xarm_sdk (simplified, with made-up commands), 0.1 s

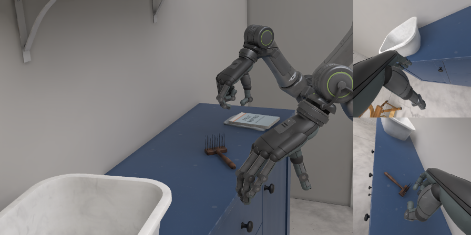R 621 -259 136, 0 1 -100, 94 34 0, 24, tips 19 26 128, 20 83 129, 7 52 89, -12 48 79, -25 46 72. L 707 328 145, 0 0 -100, -100 0 0, 114, tips 18 13 147, 25 -124 148, 5 -124 149, -15 -125 145, -33 -123 122. Camera 1033 1193 608, -14 -94 -31, -98 17 -6
right.set_servo_cartesian([621.4, -258.9, 136.3, -180.0, -0.6, 110.1])
right.set_gripper_position(176)
right.move_thumb(19.4, 26.2, 127.8)
right.move_index(19.9, 83.3, 129.3)
right.move_middle(7.2, 52.0, 88.6)
right.move_ring(-11.9, 47.8, 78.9)
right.move_little(-25.0, 45.9, 71.6)
left.set_servo_cartesian([707.2, 328.1, 145.4, 179.9, 0.1, -90.0])
left.set_gripper_position(850)
left.move_thumb(17.9, 12.6, 147.0)
left.move_index(25.1, -124.1, 148.4)
left.move_middle(4.8, -124.5, 149.1)
left.move_ring(-14.9, -125.3, 144.6)
left.move_little(-33.4, -123.0, 122.4)

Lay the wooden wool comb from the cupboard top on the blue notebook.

right.set_servo_cartesian([654.4, -210.1, 113.3, -180.2, -0.2, 103.6])
right.set_gripper_position(151)
right.move_thumb(20.4, 30.2, 127.8)
right.move_index(19.5, 82.7, 129.1)
right.move_middle(6.9, 52.1, 88.0)
right.move_ring(-12.0, 47.9, 79.1)
right.move_little(-24.6, 46.0, 71.4)
left.set_servo_cartesian([707.2, 328.2, 145.3, 179.9, 0.1, -90.0])
